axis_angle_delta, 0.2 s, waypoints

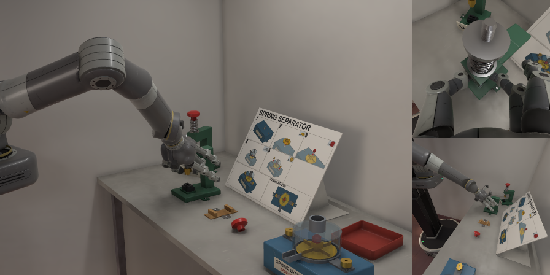R 672 -145 918, 62 29 -73, 46 -89 4, 30, tips 0 -29 176, 30 95 177, 0 24 177, -30 99 175. Base. Camera -625 -1369 1528, 72 64 -27, 65 -76 -3

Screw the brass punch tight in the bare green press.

position: -0.3 0.6 -0.8; rotation: -0.02 0.44 -0.90 2.1; gripper: 3.0; thumb: 0.0 0.1 0.0; index: 0.0 0.3 -0.1; middle: 0.0 0.1 0.0; ring: 0.0 0.2 -0.1
base: -0.1 0.0 0.0
